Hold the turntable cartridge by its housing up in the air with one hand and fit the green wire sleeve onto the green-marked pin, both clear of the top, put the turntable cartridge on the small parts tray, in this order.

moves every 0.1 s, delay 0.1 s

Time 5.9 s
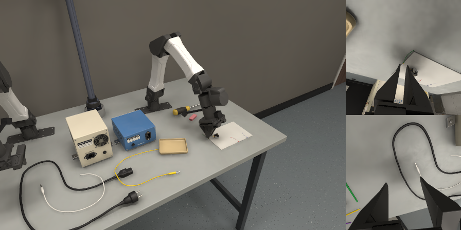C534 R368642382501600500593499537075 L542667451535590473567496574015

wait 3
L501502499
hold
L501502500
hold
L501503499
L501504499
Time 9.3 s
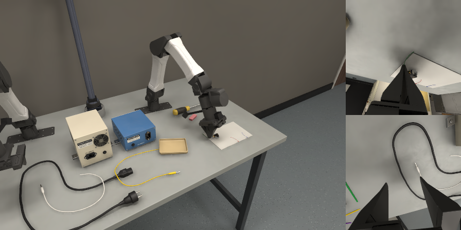C534 R368642382501600500593499537075 L543668451536589472568496574001

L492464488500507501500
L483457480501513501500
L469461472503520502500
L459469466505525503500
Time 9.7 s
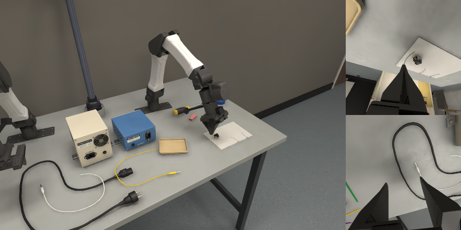C534 R368642382501600500593499537075 L543660447537587469570496571001

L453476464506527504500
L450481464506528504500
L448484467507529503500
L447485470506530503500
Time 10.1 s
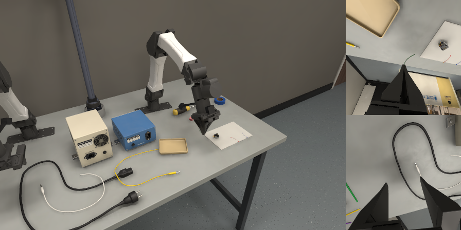C534 R368642382501600500593499537075 L530649432527588461587495549001

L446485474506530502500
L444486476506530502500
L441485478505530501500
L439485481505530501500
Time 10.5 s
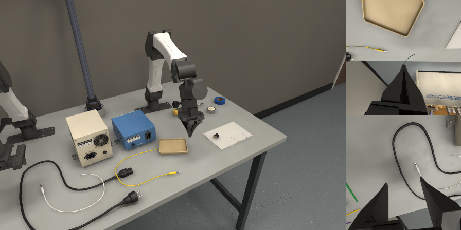C534 R368642382501600500593499537075 L514643421516589457597494523001

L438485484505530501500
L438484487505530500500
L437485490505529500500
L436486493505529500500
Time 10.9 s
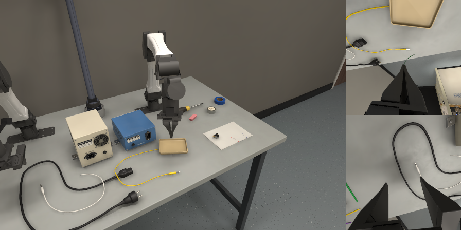C534 R368642382501600500593499537075 L498638414505589456600493498001

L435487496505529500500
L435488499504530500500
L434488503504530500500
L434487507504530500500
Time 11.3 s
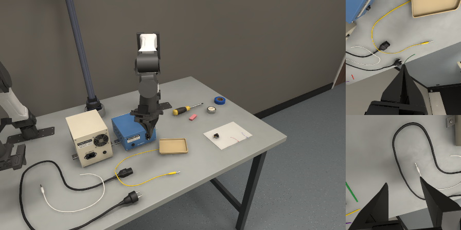C534 R368642382501600500593499537075 L476633410492590457594492467001

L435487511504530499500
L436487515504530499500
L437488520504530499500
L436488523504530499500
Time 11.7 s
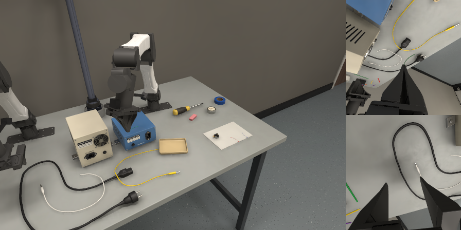C534 R368642382501600500593499537075 L456628411481590462580492441001

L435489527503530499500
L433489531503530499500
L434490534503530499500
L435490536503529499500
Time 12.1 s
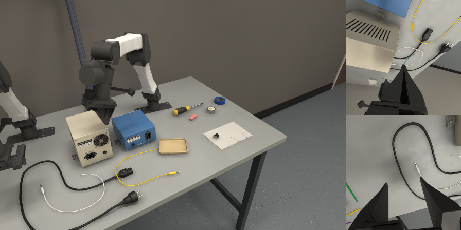C534 R368642382501600500593499537075 L435623418471591469560492420001

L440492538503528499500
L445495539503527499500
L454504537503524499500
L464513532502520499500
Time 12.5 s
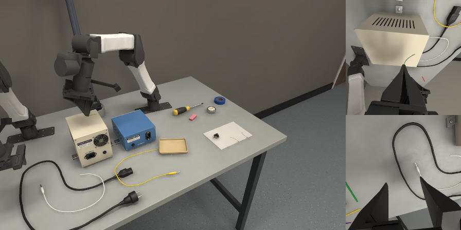C534 R368642382501600500593499537075 L418620426465591477539492408001

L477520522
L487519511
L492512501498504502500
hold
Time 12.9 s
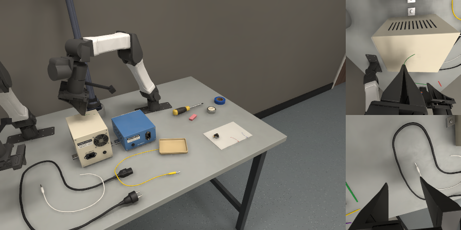C534 R368642382501600500593499537075 L410626436465593487524495403001

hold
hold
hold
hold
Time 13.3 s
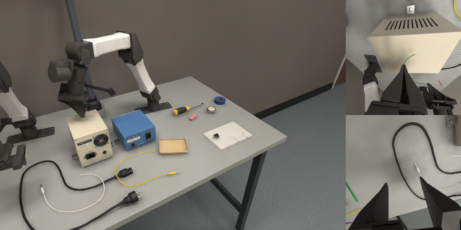C534 R368642382501600500593499537075 L409627435464592486523494403001

hold
L497499499498502502500
L496499500497502503500
L495500501496502504500
L494500500496502505500
L494501499496502505500
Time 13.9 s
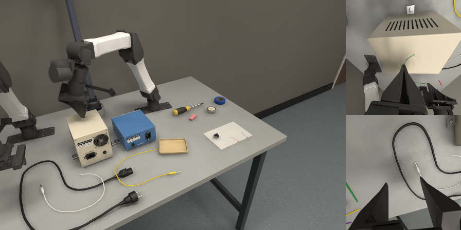C534 R368642382501600500593499537075 L409628435463592486523494403001

L493502498496502505500
L493502498
L494502498
L494501497497502503500
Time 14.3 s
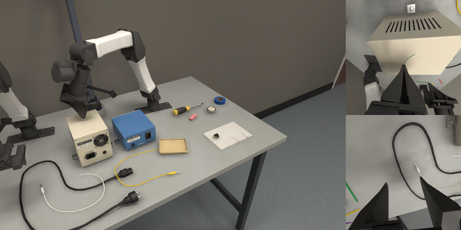C534 R368642382501600500593499537075 L408629436461591484522492403001

L496501497
L496500498
hold
hold
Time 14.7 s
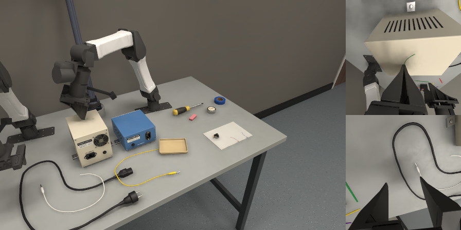C534 R368642382501600500593499537075 L408630436460590483522491403001

hold
hold
R500500500500500500460 L497498499499501501533
R500500500500500500460
R500500500500500500460
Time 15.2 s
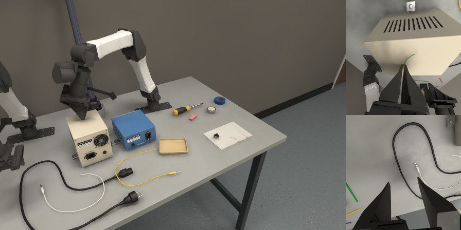C534 R368642382501600500593499537064 L408630436460590482522491403005

R500500500500500500472 L498499501500501501500
hold
hold
R503499501500498500500
R508496504499494499500
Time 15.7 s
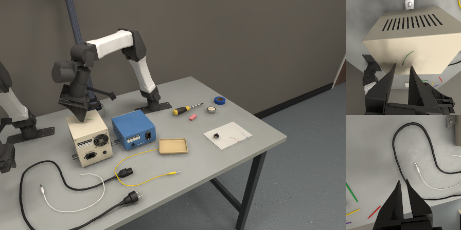C534 R368642382501600500593499537015 L407630435459589482522490403034

R515492508498489498500 L498493501
R523489512497483497500 L498483500
R528486516497479496500 L503472497501498501500
R532485520497475495500 L513467494502493500500
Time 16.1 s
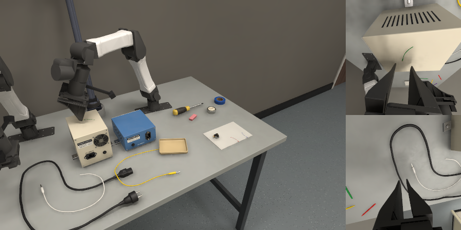C534 R372641383502600498590499544015 L407628435458589481522489403034

R532483522497474495500 L527473492505487498500
R532481525497473494500 L539485488507480497500
R531480527497472495500 L548498486508475496500
R531480528497472495500 L551507484508472496500
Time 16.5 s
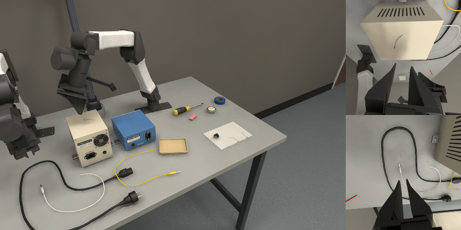C534 R383636390508600495575498567015 L413618429459588475533489406034

R531481529497472495500 L551510482507471497500
R529482530498472495500 L550511480505470497500
R528483532498472495500 L550512481504470498500
R528484535498472495500 L551511481503470498500
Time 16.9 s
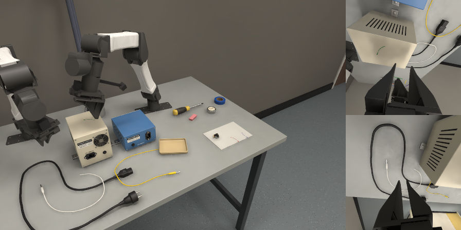C534 R391631398513599494557498582015 L426620424467590471553492416034

R528484538498472495500 L551510481502470499500
R528485540498472495500 L550507482501470500500
R526485541498472495500 L550507484500470500500
R524485542498472495500 L549507485500470500500
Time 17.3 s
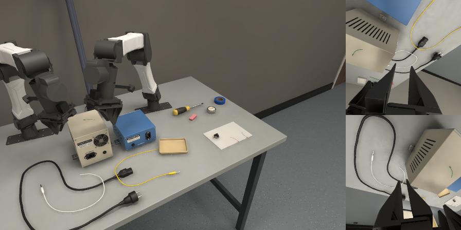C534 R402626410520598496529498596015 L444624418479592467577495436034

R521485543498472495500 L549507487500470500500
R520485544498472496500 L549506489499470500500
R518487544499472496500 L549508492499469499500
R516489542499474496500 L547508494499469499500
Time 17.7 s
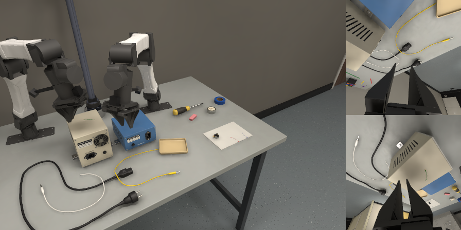C534 R409622423525597499502500600015 L459627415489593464592495460034

R512497538499476497500 L546508496499469499500
R509506532499480499500 L546508497498470500500
R506516523499485500500 L546508498498470500500
R505520513499491500500 L545509500497470499500
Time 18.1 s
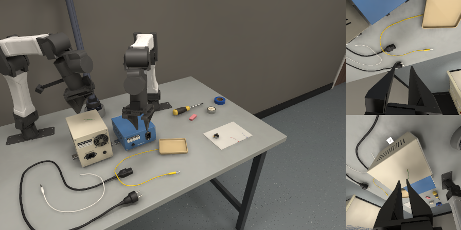C534 R412621434526597504480501598015 L473630415500593464599495487034

R505518505499495499500 L544509500497469499500
R505511501 L544509502497469499500
L544508503496469499500
R505501498499499498500 L545508505496469499500
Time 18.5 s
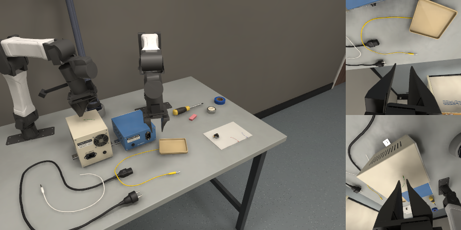C534 R412627437524597506475501597015 L486633417511593466599494515034

L544508507496469498500
L544508508496469498500
L543508509496469498500
L544507510496469498500
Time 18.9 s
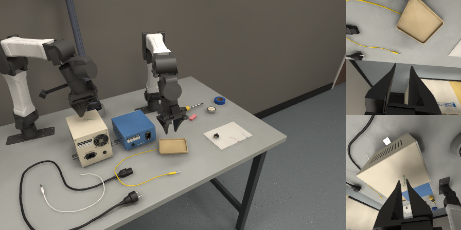C534 R413627437525597505475501597015 L499637420521593469590494542034

L544507511495469497500
L544508513495470497500
L544508516495470497500
L544508516495470497500
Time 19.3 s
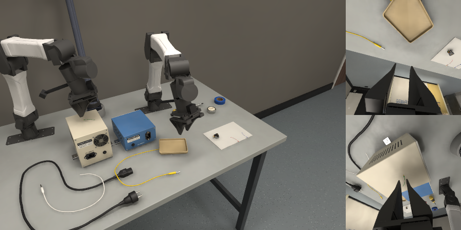C534 R413627437525597505475501597015 L512640425530592475575494566034

L543507517495470496500
L542507519495469496500
L541507521495469495500
L540507522494469495500
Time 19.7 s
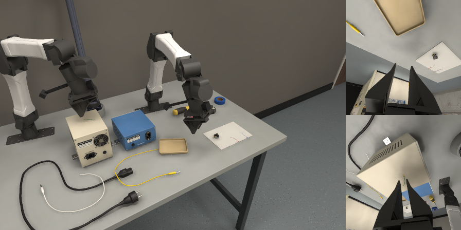C534 R413627437525597505475501597015 L524643431538591483553494584034

L539507523494470495500
L539507524494470494500
L538507525494470494500
L537507527494470494500
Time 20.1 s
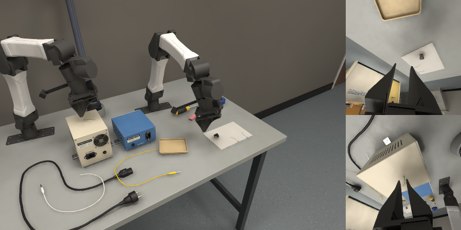C534 R413627437525597505475501597015 L534646438543590490531495595034

L535507528494470493500
L534509529495471493500
L530513527495473493500
L526519521495477493500
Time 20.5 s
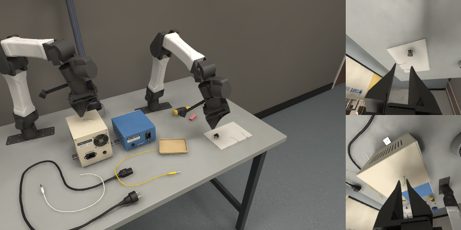C534 R413627437525597505475501597015 L544650449549587502501498600034

L519523514496483494500
L514523506
L510519501
hold
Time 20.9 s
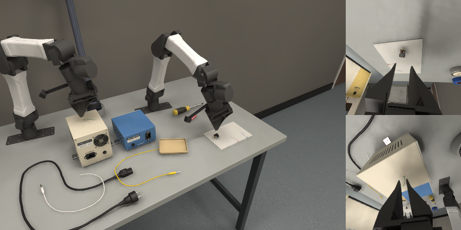C534 R413627437525597505475501597015 L548657455550586508485499599034

hold
hold
hold
hold
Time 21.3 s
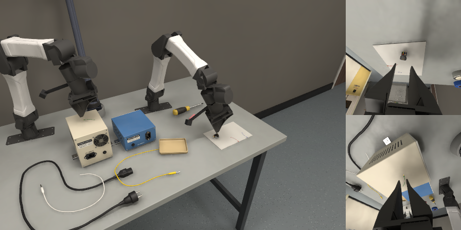C534 R413627437525597505475501597015 L549659454552585507484501599034

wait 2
R504501500499500498500 L504507499500497498500
R505503501499500497500 L505513499501497497500
R507505502498501495500 L506517498501496496500
R508505502 L507518498501496496500
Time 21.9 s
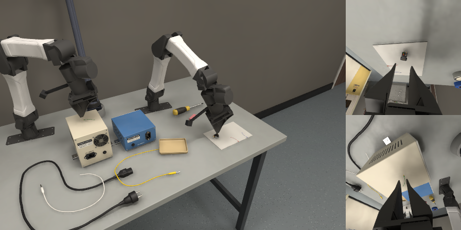C534 R413627437525597505474501597015 L550660454552585508484501599034

R509505502498502495500 L507515498
R509506500498502495500 L506513498
R507505499 L505510498
R505504498 L504508498
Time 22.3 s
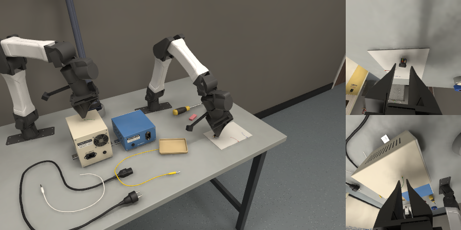C534 R414629438527596504474503597015 L550665454553584510482499598034

L504505498
R503501498
hold
hold
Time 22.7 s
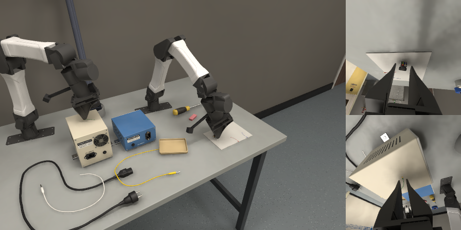C534 R415631438529596504475504597015 L551667454554584510481500598034

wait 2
R501500499
hold
R501501499
hold
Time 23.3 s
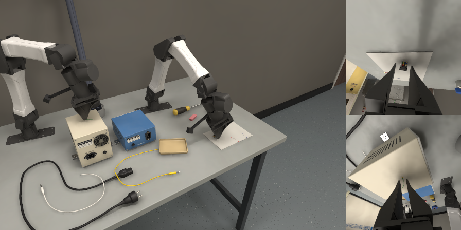C534 R415631438529595504475504597015 L551667453554584510481500598034

R501501499
R502501499
R502502499
hold
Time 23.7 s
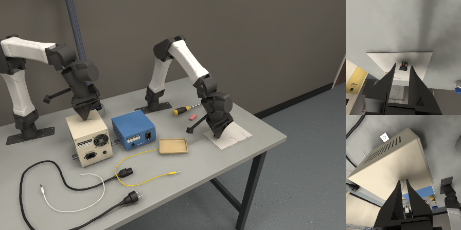C534 R415632438529596504475504597015 L551667453554584510481500598034

hold
hold
R501500498
hold
hold
R502500499499501499492
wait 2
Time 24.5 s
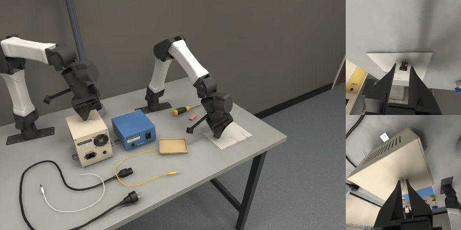C534 R415632438530595504475504597015 L551667453554584510481500598034

hold
hold
hold
R501500498499501499497 L502501500500499499495
hold
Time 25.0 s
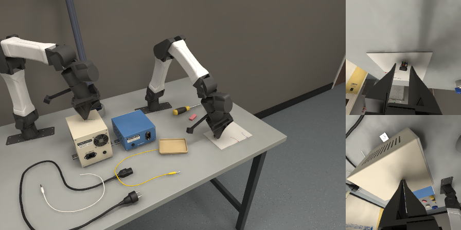C534 R415632438530595504475504597001 L551667453554584510481500598034

L502501500500499499495
hold
L502501500500499499495
R501500498499501500505
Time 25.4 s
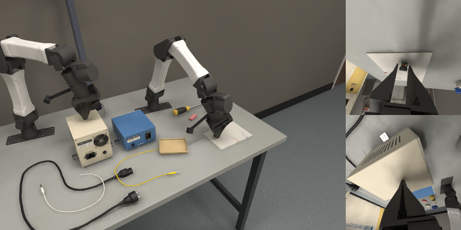C534 R415632438530595504475504597001 L551667454554584510481500598025

L502501500500499499495
hold
L502501499500499499495
R501500499
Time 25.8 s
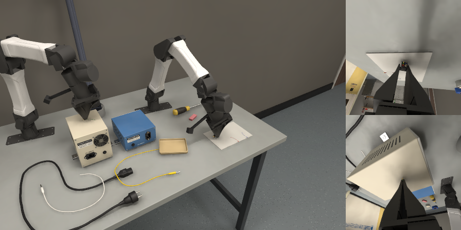C534 R415632438530595504475504597001 L551667454554584510481500598017

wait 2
R502490498 L502490499
R504479497500500499500 L501479497499499499500
R511468495502500496500 L496467491498501502500
R516465493504498493500 L488463485496504505500
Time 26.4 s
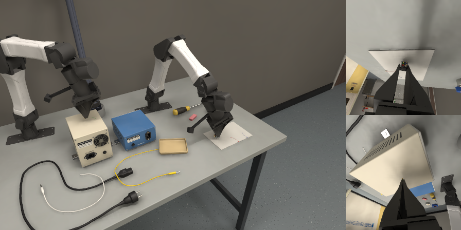C534 R416630437532595503476505597001 L552665453554583510481501598016

R525473491506496489500 L475474476493508511500
R533484488508494484500 L463491468491511517500
R540494485508492481500 L455505461490514521500
R548497481508490476500 L452511456489515523500
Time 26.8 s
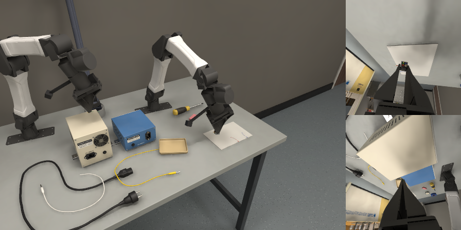C534 R424620433542591506476504597001 L547656445550587500488507599016

R554495477505489472500 L449512455488515524500
R556492475503488470500 L447509455487515524500
R554490473501487469500 L445506457487515524500
R552487472500487469500 L443504459487515524500
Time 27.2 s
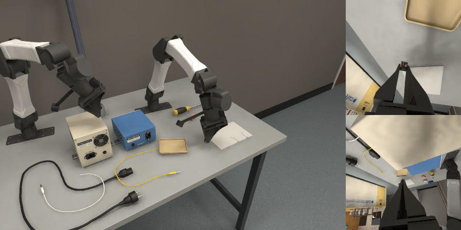C534 R435621425559579514471504596001 L535659432531594484500516599016

R549486474498486469500 L442502461487515524500
R546486476496485469500 L442500464488515524500
R543488480495484470500 L442497465488515525500
R540490484494483470500 L442495467488515525500
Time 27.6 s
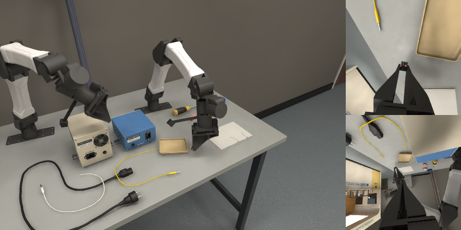C534 R445620418573565520465511593001 L521660422511595472509527596016

R538491489492482470500 L441492470489515525500
R534493494491481471500 L440489473489515526500
R531493498490481471500 L440486476489515526500
R528493500489481471500 L440483478490515526500
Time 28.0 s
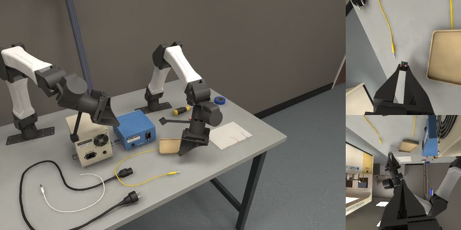C534 R454621414584546529456525586001 L504659412484591462515540590016

R523493502489481472500 L441481481490515526500
R519493504488481472500 L442479483491515526500
R515493505487482473500 L443478486491514527500
R511495506487482474500 L444477488492514527500
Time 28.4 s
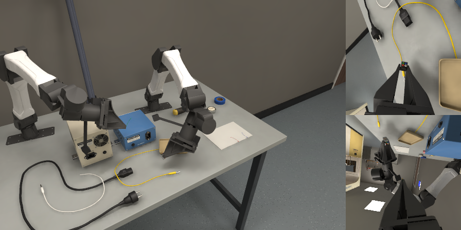C534 R459623414587531539451541577001 L488655406460581458517551584016

R508497503488484476500 L445476491492514528500
R505500499489486479500 L447474493492514528500
R503504494 L450473496493514528500
R503505492 L454472498493513526500
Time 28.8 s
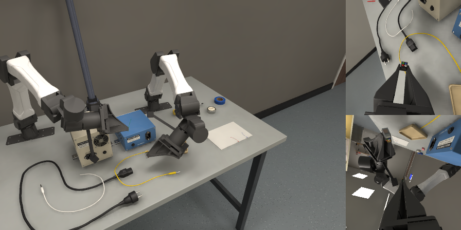C534 R461625414586520547450554568001 L475651403440569460515560579016

R502503493495495492500 L461473500494512524500
R502501496 L467476502495510521500
L475480503496508518500
L481484503497507515500
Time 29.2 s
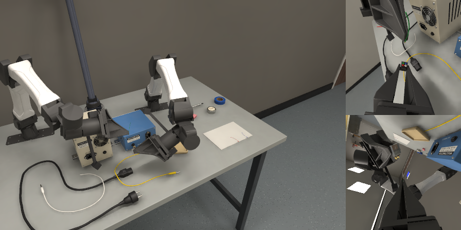C534 R461627412585515550452560563001 L462644402421551465510567574016

L488488502
hold
L496494502
L498497502499501503500
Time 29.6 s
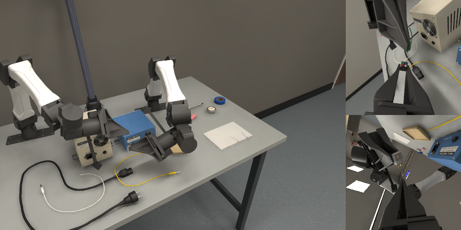C534 R461627412585515551452561563001 L459641402416543467507569572016

hold
hold
hold
hold
R501502498500498498500
